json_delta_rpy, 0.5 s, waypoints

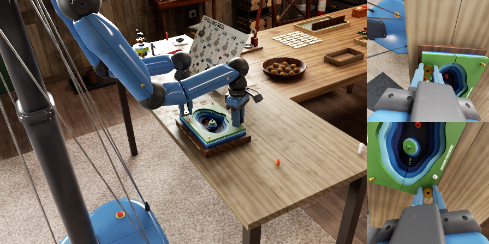R 553 -246 84, 0 0 -100, 86 51 0, 25. L 416 -70 83, 0 0 -100, 99 -11 0, 23. Base. Camera -68 -1200 830, 32 78 -54, 90 -43 -8

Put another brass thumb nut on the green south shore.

{"right": {"position": {"x": 0.1, "y": 0.0, "z": -1.2}, "rotation": {"roll": 0.1, "pitch": 0.2, "yaw": -62.3}, "grip": 0.00}, "left": {"position": {"x": 1.0, "y": 0.2, "z": -1.9}, "rotation": {"roll": 0.0, "pitch": 0.0, "yaw": -62.3}, "grip": 0.00}, "base": {"forward": 0.2, "left": -0.1, "turn_left": 0.0}}
